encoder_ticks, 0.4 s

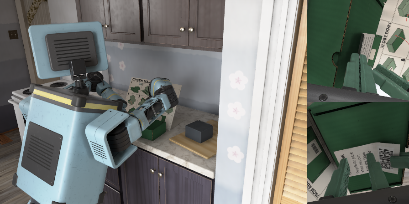R joints 125 6 -108 61 -60 71 -45, 590 15 112, -1 26 -97, -100 -6 0, 28. L joints 127 5 -121 114 -139 96 37, 521 42 89, 86 22 -47, 47 4 88, 0. Torso joints 443. Base. Camera -588 -946 765, 74 58 -35, 61 -79 -3
3470,2117,815,2741,1363,2854,1539,28,3487,2104,674,3346,466,3145,2473,0,443,0,0,2048

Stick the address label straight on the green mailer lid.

3440,2058,788,2693,1366,2826,1542,28,3482,2103,671,3344,466,3144,2474,0,445,0,0,2048
